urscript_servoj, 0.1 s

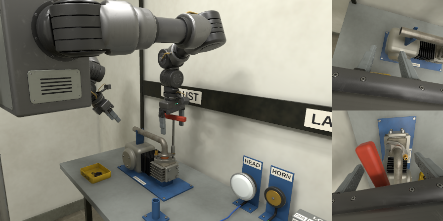R joints 95 11 -111 92 -68 0 77, 544 -89 272, 8 3 -100, -100 -5 -9, 110. L joints 93 27 -128 136 -70 -62 12, 466 218 266, 63 -7 -77, -11 -99 0, 48. Torso joints 929. Camera -176 -733 561, 71 67 -22, 69 -72 1
servoj([1.6523, 0.1981, -1.9336, 1.5984, -1.1810, -0.0084, 1.3482]) # right
rq_move(0) # right
servoj([1.6233, 0.4660, -2.2322, 2.3755, -1.2133, -1.0900, 0.2118]) # left
rq_move(143) # left
set_torso([0.929])

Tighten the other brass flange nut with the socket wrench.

servoj([1.7006, 0.3470, -1.9681, 1.8973, -1.1185, -0.1989, 1.3535]) # right
servoj([1.6375, 0.4505, -2.2413, 2.3838, -1.2289, -1.0833, 0.2468]) # left
set_torso([0.926])
